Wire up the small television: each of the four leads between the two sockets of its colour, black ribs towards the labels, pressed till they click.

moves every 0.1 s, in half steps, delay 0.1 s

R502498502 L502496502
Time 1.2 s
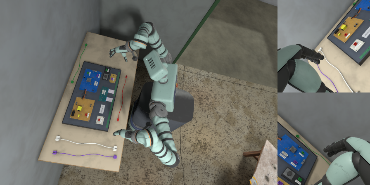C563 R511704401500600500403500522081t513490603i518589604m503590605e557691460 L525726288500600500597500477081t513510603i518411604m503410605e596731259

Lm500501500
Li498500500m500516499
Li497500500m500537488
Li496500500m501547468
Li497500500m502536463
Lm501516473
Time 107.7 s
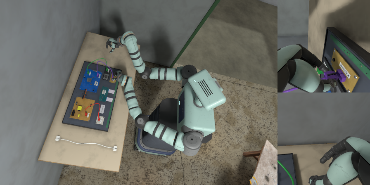C563 R494726434471593477440501580018t513518605i513561605m505536562e564742404 L506772406438578508486500401008t514475604i513447605m506463552e555736312

hold
R501496496 L501496494
hold
R501496496 L503496495
hold
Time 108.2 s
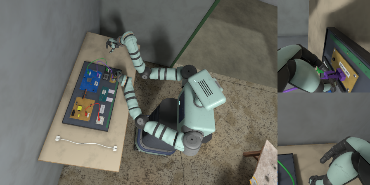C563 R494726434471593477440501580018t513518605i513561605m505536562e564742404 L506772406438578508486500401008t514475604i513447605m506463552e555736312

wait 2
L503498495503506504500
L503502493503510506500
L501504494503508504500
L502504498
R504496497 L504504497
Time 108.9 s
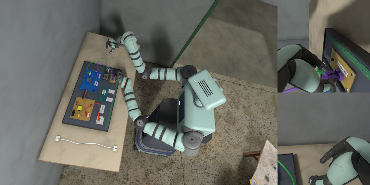C563 R494726433471593477440501580018t513518605i513561605m505536562e564742404 L506773406437577513481501402008t514475604i513447605m506463552e554737309

L504504497
Lt501486496i502514495
Lt501484495i502517494
Lt502481493i503519492
Lt503478492i504522491
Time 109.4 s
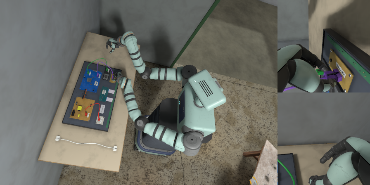C563 R494726433471593477440501580018t513518605i513561605m505536562e564742404 L507773406437576513481501402007t514474604i513447605m506463552e555738310

L502500498t503476490i504524489
Lt503474489
hold
Lt503475489i503525488
hold
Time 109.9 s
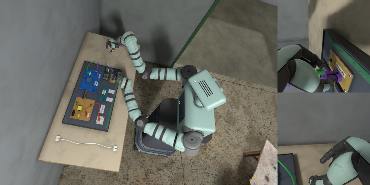C563 R494726433471593477440501580018t513518605i513561605m505536562e564742404 L507774406437576513481501402006t513474604i515447605m506463552e555738310

L500500498499498492500t505479492i502522490
L498498498495498483500t505482493i501519492
L498498498494498475500t505484494i502517493
L500500498496496472500t503485495i502515495e505466530
L502500498497498480500t502485495i502514495
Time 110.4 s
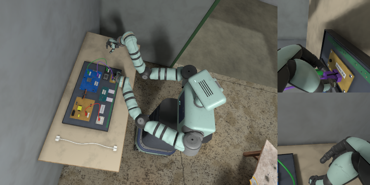C563 R494726433471593477440501580018t513518605i513561605m505536562e564742404 L506774406446583510482500402007t514474604i513447605m506463552e555735313

L501500496498498490500t503486496i502513496
Lt503487496i502512496
hold
hold
L501504496t504479493i504520492m500500501
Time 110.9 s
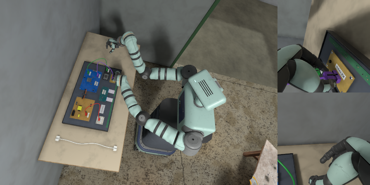C563 R494726433471593477440501580018t513518605i513561605m505536562e564742404 L506774406454588508484501401007t513475604i513447605m506463552e556731316

L501510496502498498500t504474490i505524489e501498504
L499514496t504474489i503525488e501498504
L497518496502496498500t503474489i502525488e503502506
L497516496502496498500e505504505
L499512496e505504503
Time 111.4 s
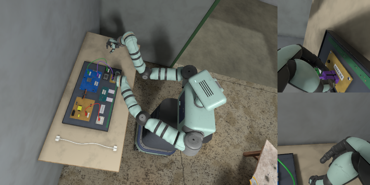C563 R495726433471593477440501580018t513518605i513561605m505536562e564742404 L506775406454589509485502401006t512474604i514447605m505463553e555731316

hold
hold
hold
L499504496
L501498496t504480493i504519493
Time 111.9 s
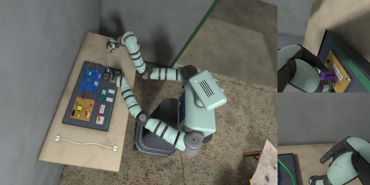C563 R495726433471593477440501580018t513518605i513561605m505536562e564742404 L506775406455589509486503401006t511474604i513448604m506463553e555730316

L504498497t501493498i501507498
L506498497t499500500i499500500e498494500
L511492494t499501500i497499500
L519482491t499501500i499498500
L534462484t500502500
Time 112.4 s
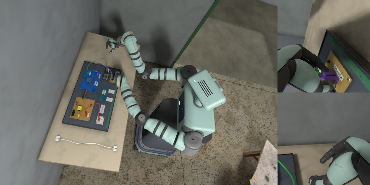C563 R494726433471593477440501580018t513518605i513561605m505536562e564742404 L507775406455589509486503401010t511476604i513445605m506463553e554729314

L551442476t500506500i499495500m500500501
L559428466t501506500i500495500m500501505
L562420460i500496500m500501506
L560416458i500498500m500501506
L560412458t501501500m500500504
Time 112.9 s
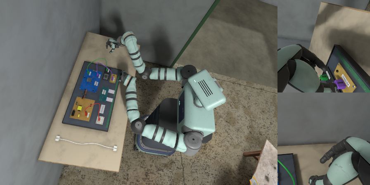C563 R494726433471593477440501580018t513518605i513561605m505536562e564742404 L518762400455589509486503401016t511481604i513441605m506463556e547724300

L557412454m500500503
L555412453
L553412453
L550416456
L543428463
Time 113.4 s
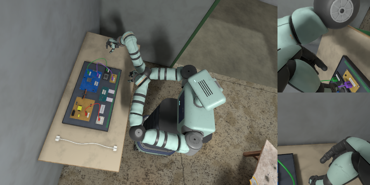C563 R494726433471593477440501580018t513518605i513561605m505536562e564742404 L535736387454589509486503401018t512482604i513439605m506464562e543710289

L535442468
L525458478
L514474486
hold
L504494497
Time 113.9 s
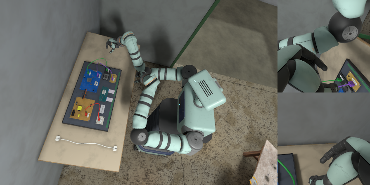C563 R494726433471593477440501580018t513518605i513561605m505536562e564742404 L542723380455589509486503401018t512482604i513439605m506464562e543699284

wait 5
L502498500
hold
hold
hold
B502502500
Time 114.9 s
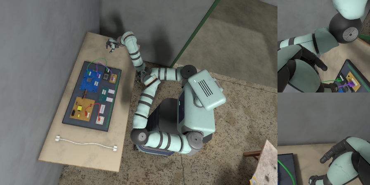C563 R494726433471593477440501580018t513518605i513561605m505536562e564742404 L543723380455589509486503401018t512482604i513439605m506464562e543699284

B506509500
B512519500
R496496490502500500500 B519529500
B525537500
L494498491 B529543501
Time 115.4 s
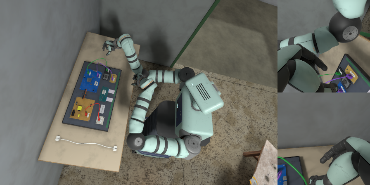C563 R487726425471593477440501580018t513518605i513561605m505536562e558741397 L535723371455589508486502401018t512482604i513439605m506464562e537699276

B533548501
B535552500
B535553500
B535553501
B533550501
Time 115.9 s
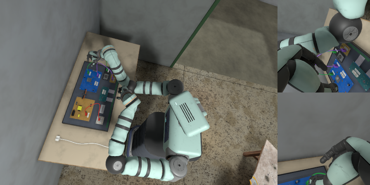C563 R467726402471593478440501580018t513518605i513561605m505536562e537742373 L515723349455589509486503401018t512482604i513439605m506464562e515699252

B531545501
B526539501
B521532500
B515523500
B509513500
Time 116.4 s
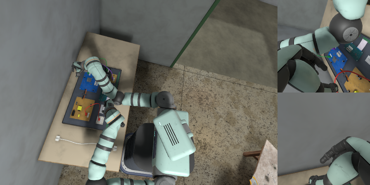C563 R446726378471593478440500580018t513518605i513561605m505536562e518742351 L495723325455589509487503401018t512482604i513439605m506464562e497699231

R507498505
hold
hold
hold
hold
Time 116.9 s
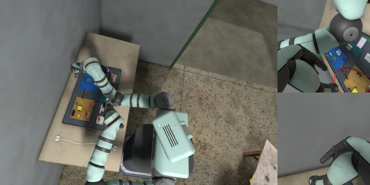C563 R446726378471593477440501580018t513518605i513561605m505536562e515742348 L494723324455589508487502401018t512482604i513439605m506464562e494699228

hold
hold
hold
R502496486t500499500i500501500 L508498489t500502500i500497500
R497498466t500495500i500505500 L510502474t500506500i500494500
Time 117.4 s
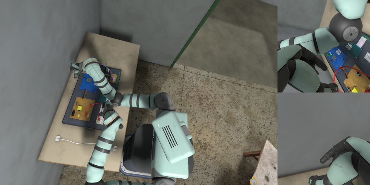C563 R445726377471593478440501580018t513517605i513561605m505536562e515742348 L494723324455589508487503401018t512482604i513439605m506464562e494699228

R493504434507494507500i500505500 L513510457501496494500
R492512410516486512500e519542479 L516518447502492488500
R496522412527476514500e531556517 L512524449502484477500
R502530425536464512500e539558554 L506524461503476467500
R505536444539456502500e534540557 L501524469502474461500
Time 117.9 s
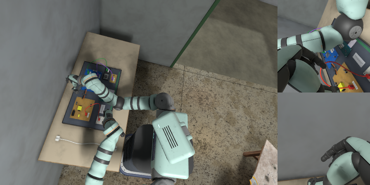C563 R443730358465593488430483570025t513513605i513566605m505536562e519750345 L497728312466594507497506400027t512488604i513434605m506464562e494702218

R508536460537454492500e523520545 L499522470504476461500
R507528470532452485500 L497520466504476461500
R504522473529450479500 L496520462504476459500
R500520474526450475500 L498520460504476461500
R496518474522450472500 L498520462504478461500
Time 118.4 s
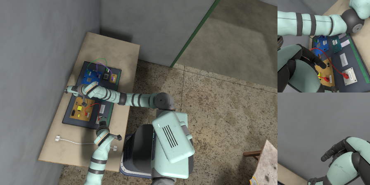C563 R444739349478597506406477525026t513513605i513566605m505536562e525756355 L497735303502600506523506403027t512488604i513433605m506464562e495707207

R493518471518448471500 L500522464505480459500
R492518465516448473500 L502524463505480459500
R489516457512448474500 L506526463505482459500
R486518452508446476500 L512526464507484458500
R485520442505444479500 L519532469507486458500
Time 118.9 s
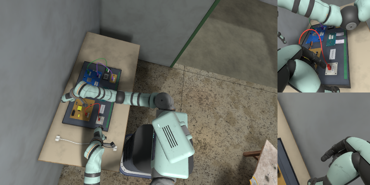C563 R442745339498599516404503474026t513513605i513566605m505536562e520748355 L498742293539591515542498409027t512488604i513433605m506464562e498715194

R485522433503444481500 L524540472507490458500
R486524425502442488500 L528548475510498460500
R487526419499440496500 L531556479512508462500
R488530413497440505500 L525560482513522469500
R491534408498442512500e493490471 L518560483513532480500
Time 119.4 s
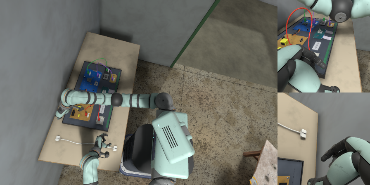C563 R437753319500598519433514427026t513513605i513566605m505536562e514739346 L506755286570568523540490409027t512488604i513433605m506464562e505730184

R494536414498446523500e500504488 L508556485511540490500
R497538419497450533500e506516499 L504552485510544496500
R499546431500454540500e515534504 L504548487508544501500
R499550443501462542500e520546501 L506544489507540503500
R498552460502472538500e521544505 L511542492505534503500
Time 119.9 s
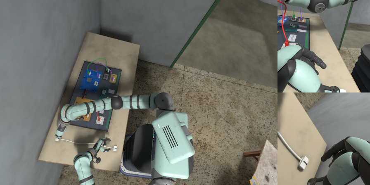C563 R434765296465593512473503404026t513513605i513566605m505536562e515742343 L508770280579561500502498400027t512488604i513433605m506464562e507743192

R496548476503480532500e518532509 L513536494503526504500
R496536490501488520500e511520504 L512528498503514504500
R500524498499496508500 L510518498500506502500
R502512498 L506508499
hold
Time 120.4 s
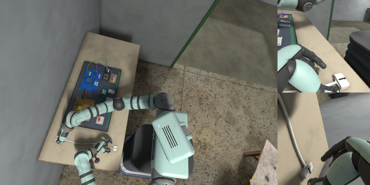C563 R431776291446584508485500401026t513513605i513566605m505536562e519750344 L510779279577563488485500401027t512488604i513433605m506464562e506748197

hold
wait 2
R502496502
R503496504 L502496502
hold
hold
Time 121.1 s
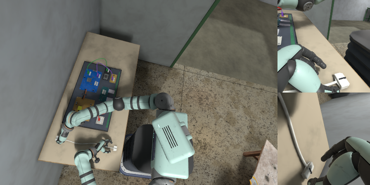C563 R431776291446584508485500401026t513513605i513566605m505536562e519751344 L510779279577563488485500401027t512488604i513433605m506464562e506748198

hold
R500508498 L510504498
R497520496 L520512497
R495524497500498502500 L524516496
R493522497t500502500i500498500 L524514496t500497500i500503500
R494516499t500506499i500496499 L520510497t501494500i501505500
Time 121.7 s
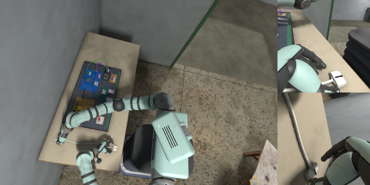C563 R430780291446584508486500401026t513513605i513566605m505536562e520751343 L513782278577563488485500401027t512488604i513433605m506464562e508750196

R496510501t500502500i500498500 L514506500t500498500i500502500
R498506502 L510504500t500494500i500505500
R500502502 L508502501t500501500i500499500
Rt500498500 Li500499500
Ri500501500 Li500497500
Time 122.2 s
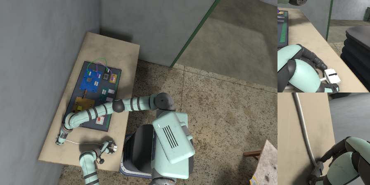C563 R429783290446584508486500401021t512516604i513563605m505536562e519751341 L516784278577563488485500401020t513483604i513438605m506464562e509751195

Lt498503500
R498500502t500504500i500495500 Lt499497500i500503500
L502500500
Lt499496500i499503500
Rt501505500i501494500 Lt499496500i499504500
Lt499496500
